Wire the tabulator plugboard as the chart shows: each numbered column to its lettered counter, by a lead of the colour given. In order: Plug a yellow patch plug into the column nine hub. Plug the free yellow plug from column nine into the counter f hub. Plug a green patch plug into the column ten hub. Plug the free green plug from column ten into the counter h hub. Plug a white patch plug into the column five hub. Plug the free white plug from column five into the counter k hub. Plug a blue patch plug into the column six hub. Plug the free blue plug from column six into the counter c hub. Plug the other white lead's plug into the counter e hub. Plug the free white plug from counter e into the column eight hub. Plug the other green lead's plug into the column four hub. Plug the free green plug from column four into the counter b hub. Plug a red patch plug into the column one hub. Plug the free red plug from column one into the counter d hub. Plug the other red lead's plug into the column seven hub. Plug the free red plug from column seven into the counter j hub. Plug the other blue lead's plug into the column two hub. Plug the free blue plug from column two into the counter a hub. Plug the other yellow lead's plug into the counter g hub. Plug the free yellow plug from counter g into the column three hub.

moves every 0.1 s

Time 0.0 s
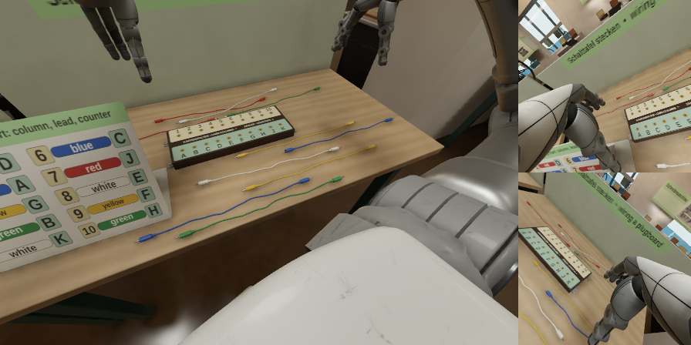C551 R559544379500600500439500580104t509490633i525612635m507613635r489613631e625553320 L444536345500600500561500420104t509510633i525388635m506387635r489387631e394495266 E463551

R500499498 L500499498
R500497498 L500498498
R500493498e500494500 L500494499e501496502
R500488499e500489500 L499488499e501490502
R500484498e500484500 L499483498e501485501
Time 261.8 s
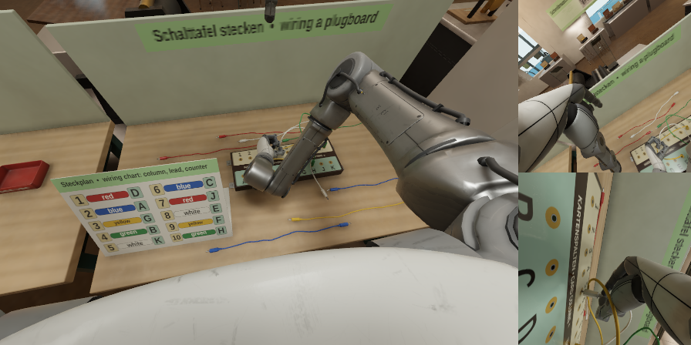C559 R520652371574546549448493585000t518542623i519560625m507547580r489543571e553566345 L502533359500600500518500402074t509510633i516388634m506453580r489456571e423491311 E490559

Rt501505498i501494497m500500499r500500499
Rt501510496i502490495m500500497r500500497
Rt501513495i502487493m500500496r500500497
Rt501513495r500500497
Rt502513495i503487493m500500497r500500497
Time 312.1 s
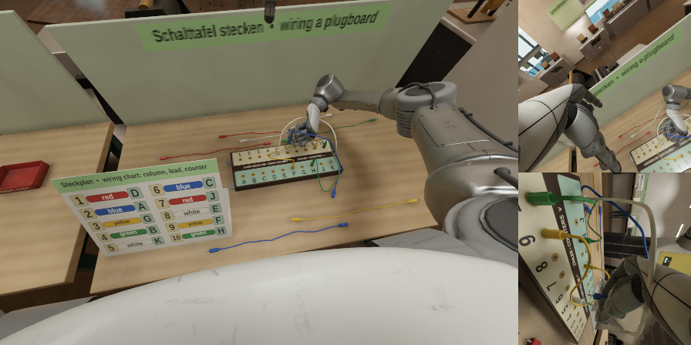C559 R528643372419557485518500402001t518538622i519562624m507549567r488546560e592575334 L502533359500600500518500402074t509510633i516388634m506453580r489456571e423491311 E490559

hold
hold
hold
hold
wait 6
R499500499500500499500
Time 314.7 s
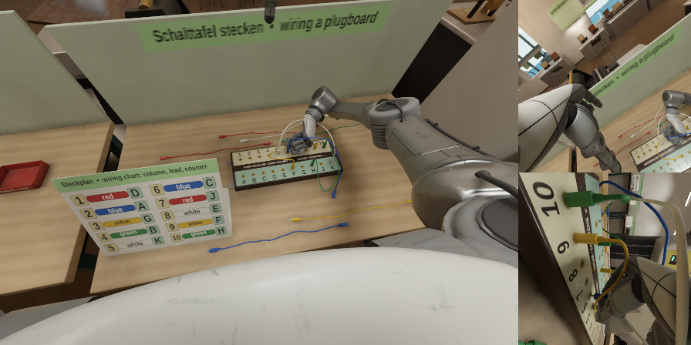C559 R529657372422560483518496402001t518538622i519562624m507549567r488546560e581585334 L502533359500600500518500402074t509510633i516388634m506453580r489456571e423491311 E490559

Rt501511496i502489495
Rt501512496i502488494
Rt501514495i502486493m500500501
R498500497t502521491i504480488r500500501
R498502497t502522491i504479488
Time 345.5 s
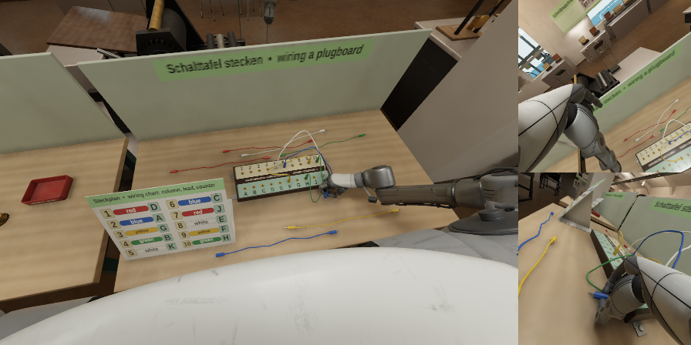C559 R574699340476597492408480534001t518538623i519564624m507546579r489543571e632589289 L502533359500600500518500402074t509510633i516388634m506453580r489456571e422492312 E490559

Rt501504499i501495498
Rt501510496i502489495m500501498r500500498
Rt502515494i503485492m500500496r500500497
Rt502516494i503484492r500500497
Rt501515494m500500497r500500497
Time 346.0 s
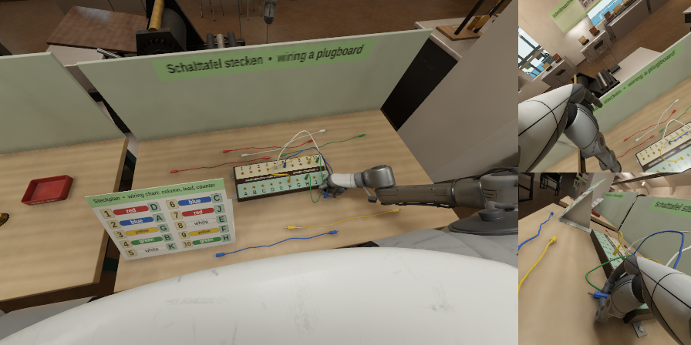C559 R574699340476597492408480534000t518540622i520563624m507547576r489544569e632589289 L502533359500600500518500402074t509510633i516388634m506453580r489456571e423491312 E490559

Rt501514494i501485492m500500497r500500497
Rt501514494m500500497r500500497
Rt501514494m500500497r500500497
Rt501515495m500500497
Rt501515495m500500497r500501497
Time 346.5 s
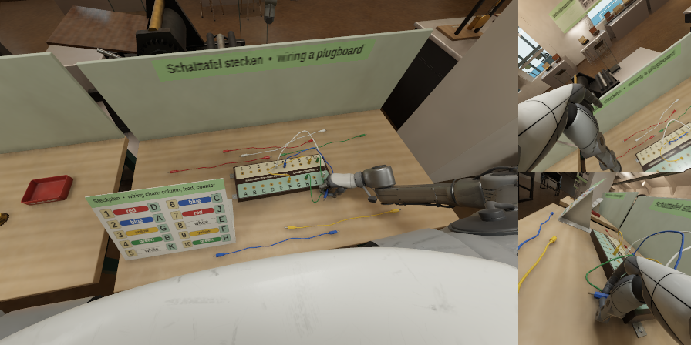C559 R574699340476597492408480534000t518540622i519563624m507547572r489545566e632589289 L502533359500600500518500402074t509510633i516388634m506453580r489456571e423491312 E490559

Rt501515495m500500497
Rt502515494m500501498r500501497
Rt502515494m500501498
Rt502515494m500501499r500501497
Rt502515495
Rt502515495
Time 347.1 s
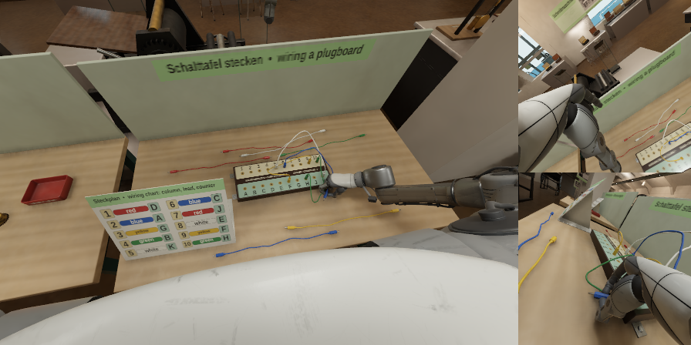C559 R574699340476597492408480534000t518540622i519563624m507548568r489547563e632589289 L502533359500600500518500402074t509510633i516388634m506453580r489456571e423491311 E490559

Rt502515494r500500498
Rt502515494
Rt502515494
Rt502515494
Rt502515494
R500495498t502515494r500499498
R500487498t502515495
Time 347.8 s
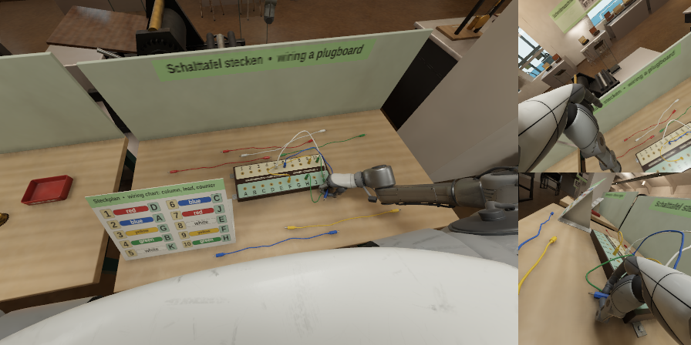C559 R574698340476597492408481534000t518540622i519563624m507548568r489547561e633588289 L502533359500600500518500402074t509510633i516388634m506453580r489456571e423491311 E490559

R497475499t502515495
R494466499501500500500t502515494
R491457499504499498500t502515494
R489450498508497496500t502515494
R486446498511496494500t502515494
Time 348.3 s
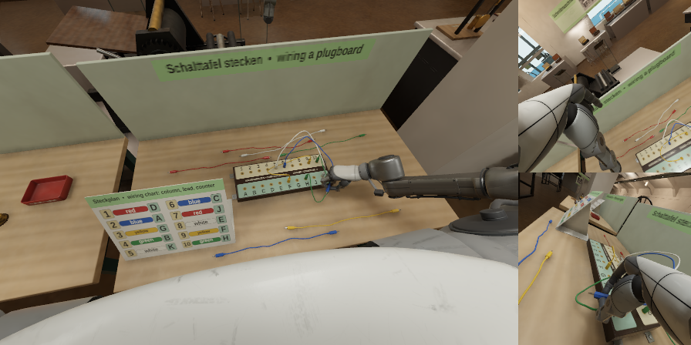C559 R571680340480598497407482532000t518540622i519563624m507548568r489547560e640573287 L502533359500600500518500402074t509510633i516388634m506453580r489456571e422491311 E490559

R483444499513496494500t502515494
R475447499515495494500t502515494
R466453500518495493500t502515494
R457463501519495492500t502515495
R449472502519495493500t502515495
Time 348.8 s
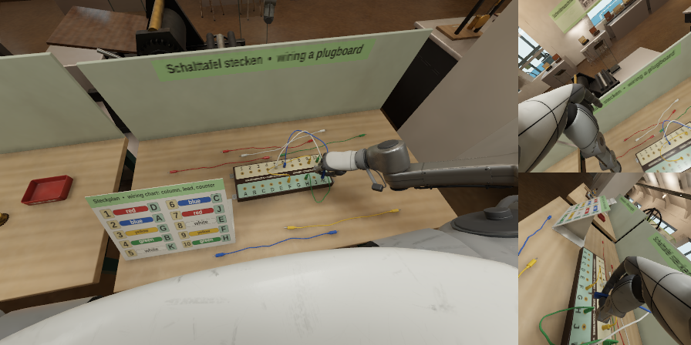C559 R557654342493596526403488519000t518540622i519563624m507548568r489547560e643557288 L502533359500600500518500402074t509510633i516388634m506453580r489456571e422491312 E490559

R444483503519495494500t502515494
R442492503518495494500t502515494
R441498502518496495500t502515494
R441501502519496495500t502515494
R442504502522496495500t502515494
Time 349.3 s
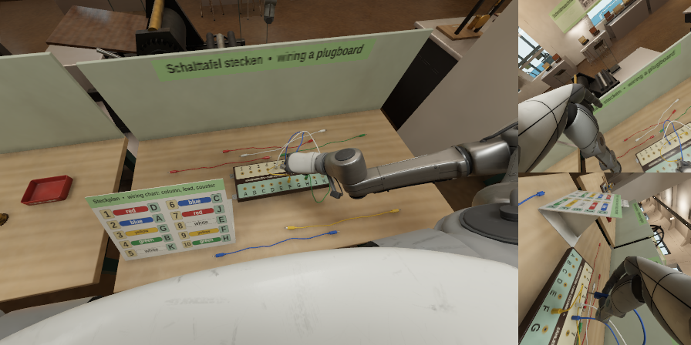C559 R527649345499583556401494508000t518540622i519563624m507548568r489547560e630572305 L502533359500600500518500402074t509510633i516388634m506453580r489456571e422491311 E490559

R444507502525496495500t502515494
R452515500527496495500t502515494
R462525499527496496500t502515495
R476534499519497498500t502515495e471545491
R487540499t502515494e480531491
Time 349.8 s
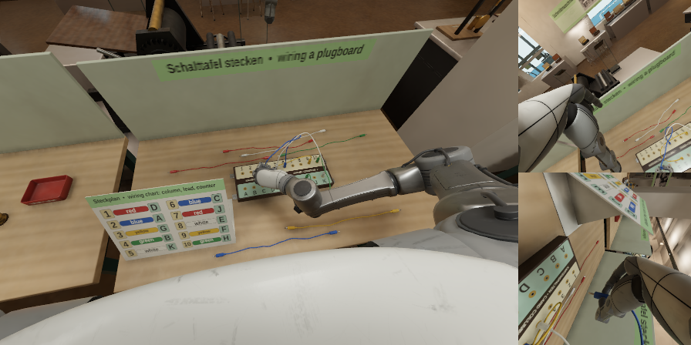C559 R505658347500551586400500500000t518540623i519563624m507548568r489547560e610600308 L502533359500600500518500402074t509510633i516388634m506453580r489456571e423491311 E490559

R495538499t502515494e486521492
R498531498500500500500t502515494e490515493
R499518498t502515494
R499507499t502515494
Rt502515494
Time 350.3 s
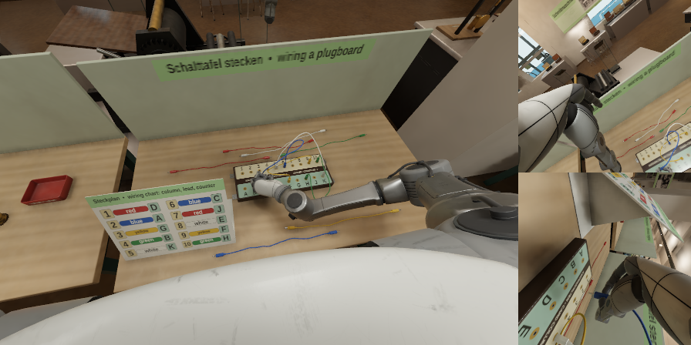C559 R503671347500550587400500500000t518540622i519563624m507548568r489547560e606607305 L502533359500600500518500402074t509510633i516388634m506453580r489456571e423491311 E490559

R500499499t502515494
Rt502515494
Rt502515495
Rt502515495
Rt502515494
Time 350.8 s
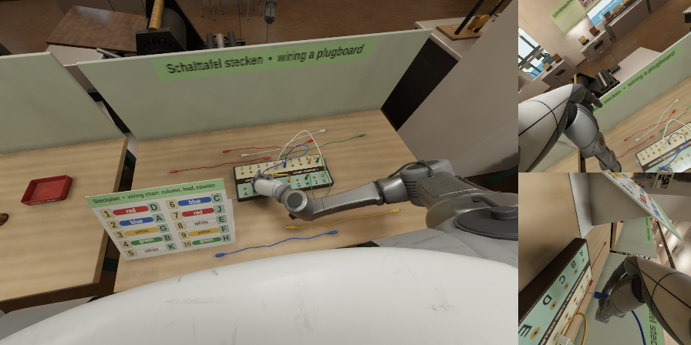C559 R503671347500550586400500500000t518540623i519563624m507548568r489547560e606607305 L502533359500600500518500402074t509510633i516388634m506453580r489456571e423491311 E490559

Rt502515494
Rt502515494
Rt502515494
Rt502515494
Rt502515494
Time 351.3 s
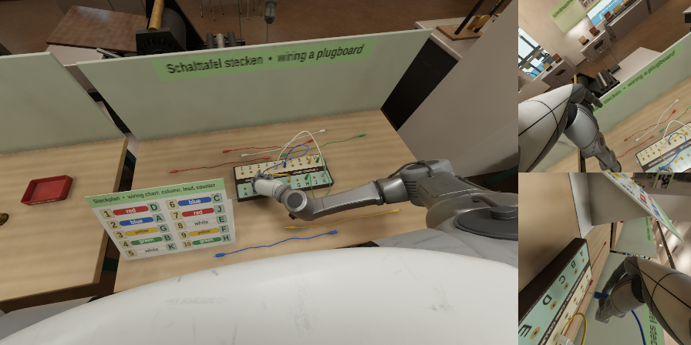C559 R503671348500550586400500500000t518540622i519563624m507548568r489547560e606607305 L502533359500600500518500402074t509510633i516388634m506453580r489456571e423491311 E490559

Rt502515494
Rt502515494
Rt502515494
Rt502515495
Rt502515495
Rt502515494
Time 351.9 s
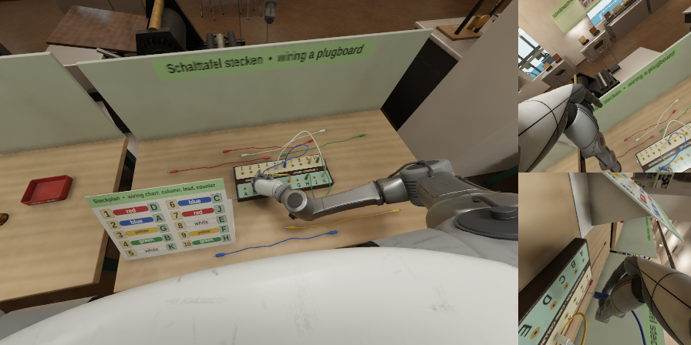C559 R503671348500550586400500500000t518540623i519563624m507548568r489547560e606607305 L502533359500600500518500402074t509510633i516388634m506453580r489456571e423491311 E490559

Rt502515494
Rt502515494
R499504499501500501500t502515494
R499513499502500502500t502515494
R500518499502500503500t502515494
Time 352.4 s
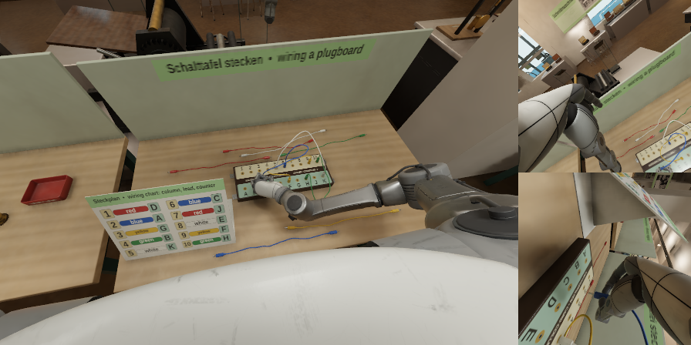C559 R503675348499549587400498500000t518540622i519563624m507548568r489547560e605608304 L502533359500600500518500402074t509510633i516388634m506453580r489456571e423491311 E490559

R500517499503500504500t502515494
R500515499502500504500t502515494
R500515499501500502500t502515494
R499512499501500501500t502515495
R499509499t502515495
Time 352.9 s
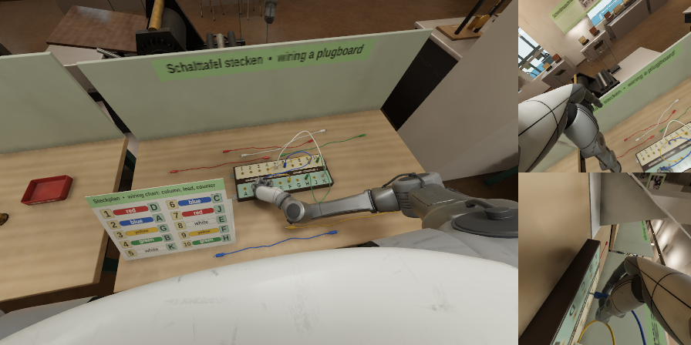C559 R503683348497546589400493500000t518540622i519563624m507548568r489547560e603613300 L502533359500600500518500402074t509510633i516388634m506453580r489456571e423491311 E490559

R500506499t502515494
R500504499t502515494
R499504499t502515494
R499504499t502515494
Rt502515495
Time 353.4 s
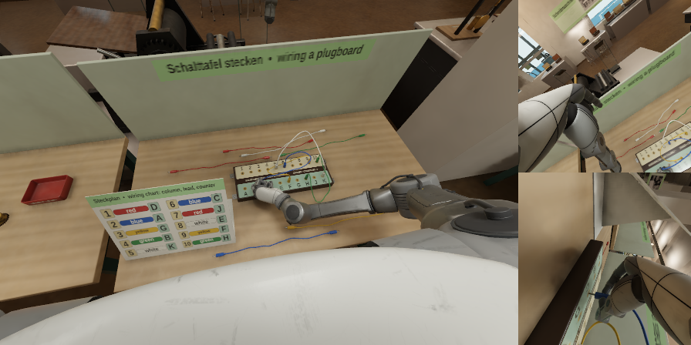C559 R503684348496546589400492500000t518540622i519563624m507548568r489547560e602614300 L502533359500600500518500402074t509510633i516388634m506453580r489456571e423491312 E490559

Rt502514495
Rt502514495
Rt502515495
Rt502514495
R500503499t502514495
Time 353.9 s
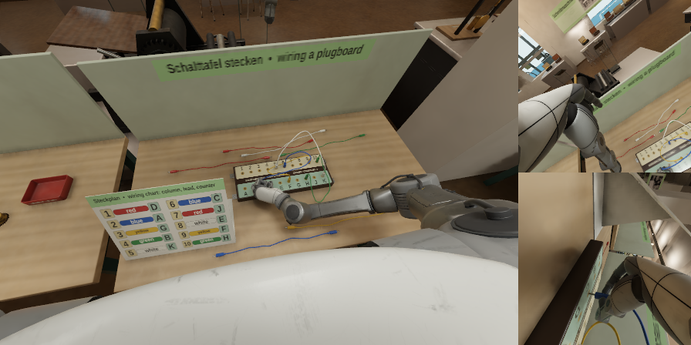C559 R503684348496546589400492500000t518540622i519563624m507548568r489547560e602614300 L502533359500600500518500402074t509510633i516388634m506453580r489456571e423491312 E490559

Rt502514495
R500500499t502515495
R499496500t502515495e500496505
R499495500498500500500t502515495
R499495500497500501500t502515494
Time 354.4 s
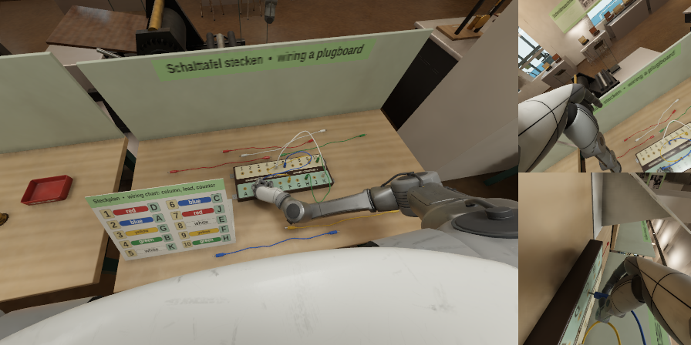C559 R503684348496548588400493500000t518540622i519563624m507548568r489547560e602613300 L502533359500600500518500402074t509510633i516388634m506453580r489456571e423491311 E490559

R498496500497500501500t502515494
R499497500497500500500t502515494
R499499500t502515494
R500501500500500500500t502515494
R499503499t502515494
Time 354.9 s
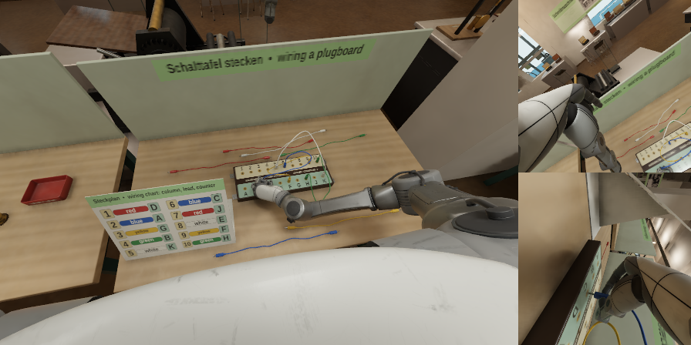C559 R503684348496551586400492500000t518540622i519563624m507548568r489547560e603612301 L502533359500600500518500402074t509510633i516388634m506453580r489456571e423491311 E490559

R499503499t502515495
R499504498t502514495
Rt502514495
R500504499t502515495
Rt502515495
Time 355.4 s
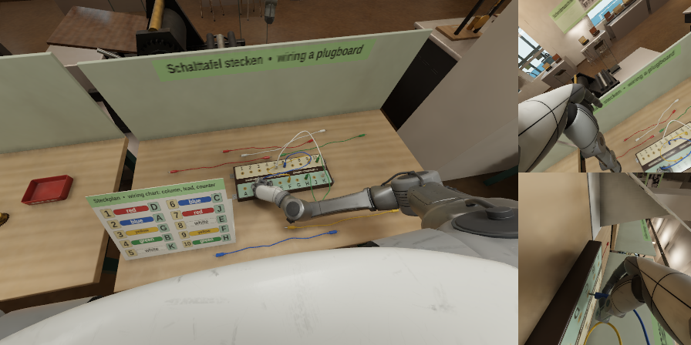C559 R503684349496550586400492500000t518540622i519563624m507548568r489547560e602613301 L502533359500600500518500402074t509510633i516388634m506453580r489456571e423491312 E490559

Rt502514495
Rt502514495
Rt502514495
Rt502514495
R500502499t502514495
R500500499t501514495
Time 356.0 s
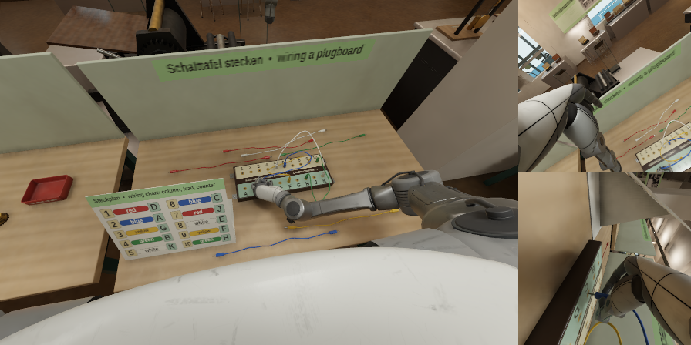C559 R503684349496551586400492500000t518540622i519563624m507548568r489547560e602613301 L502533359500600500518500402074t509510633i516388634m506453580r489456571e423491312 E490559

R500499498t501514495
R500498497499500499500t502514495
R500498497499500498500t502515495
R500497497499500498500t502515495
R500498497t502515494
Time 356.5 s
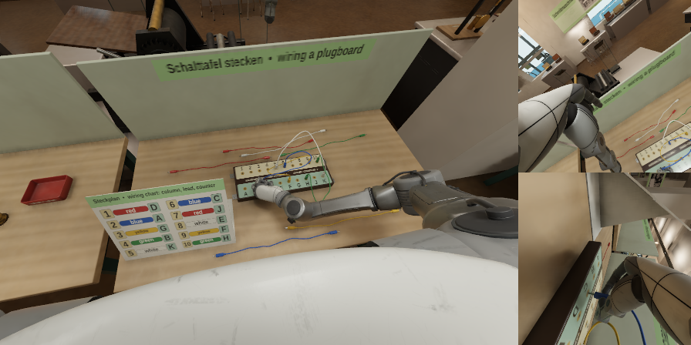C559 R503684347497552585400494500000t518540623i519563624m507548568r489547560e603612301 L502533359500600500518500402074t509510633i516388634m506453580r489456571e423491311 E490559

Rt502515494
R499502499t502515494
R499504499t502515494
R499504499t502515494
R500503499t502515494
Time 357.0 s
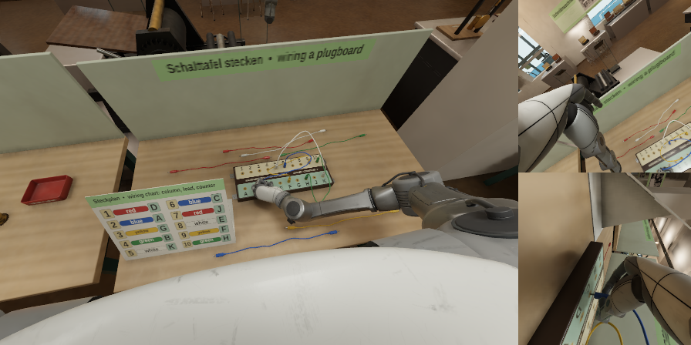C559 R503685347497552585400494500000t518540622i519563624m507548568r489547560e603613301 L502533359500600500518500402074t509510633i516388634m506453580r489456571e423491311 E490559

R500502499500500499500t502514495
Rt501514495
Rt502514495
Rt502515495
Rt502515495
Rt502515494
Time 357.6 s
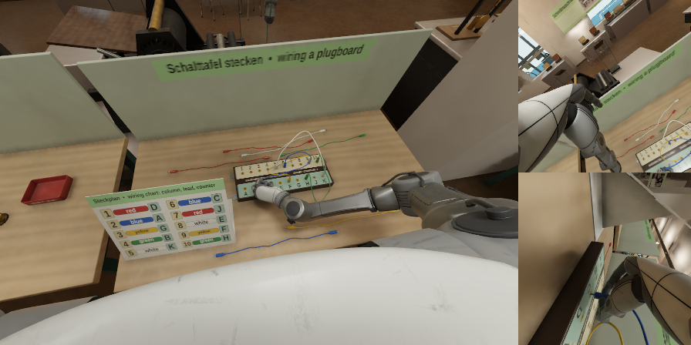C559 R503685348497552585400494500000t518540622i519563624m507548568r489547560e602613301 L502533359500600500518500402074t509510633i516388634m506453580r489456571e423491311 E490559

Rt502520491i504480489
R500502499t503522490i505478487
R500504499t503522490
R500506499t503522490
R499507499t503522490
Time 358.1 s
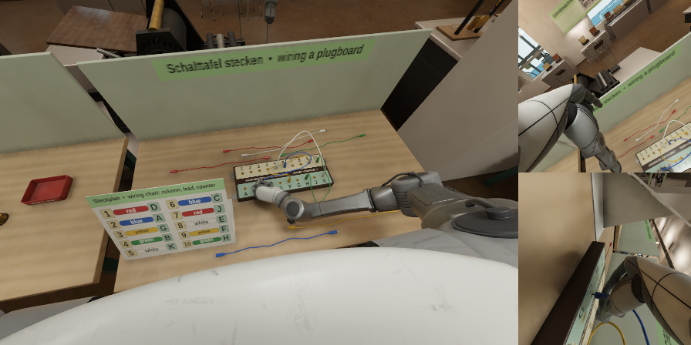C559 R503686348497552585400494500000t518540622i519563624m507548568r489547560e602613301 L502533359500600500518500402074t509510633i516388634m506453580r489456571e423491312 E490559

R500509498t502522491
R500510498t502522491
R500511498t503522491
R500511498t503522491
Rt503522491
